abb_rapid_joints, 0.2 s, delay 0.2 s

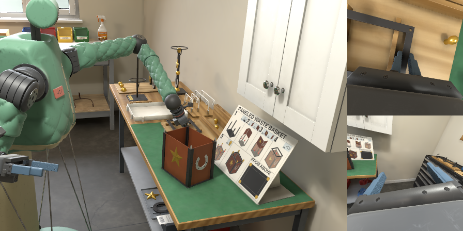R joints -19 19 77 143 86 -68 136, 346 -627 341, 100 3 -7, 6 -90 42, 110. L joints 98 62 -124 121 -134 64 96, 702 376 30, 45 18 -88, 38 -93 0, 18. Torso joints 668. Camera 726 -1423 846, -6 93 -37, 100 8 5
T_ROB_R: MoveAbsJ [-19.1,19.3,77.4,143.2,86.3,-68.5,136.2], vmax, fine, tool0;
T_ROB_R: g_MoveTo 110.0;
T_ROB_L: MoveAbsJ [97.9,62.3,-124.4,120.8,-133.9,64.4,96.2], vmax, fine, tool0;
T_ROB_L: g_MoveTo 17.6;
Set_torso [667.5];

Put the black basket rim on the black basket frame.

T_ROB_L: MoveAbsJ [100.1,62.5,-122.9,122.2,-130.8,66.7,95.5], vmax, fine, tool0;
T_ROB_L: g_MoveTo 0.0;
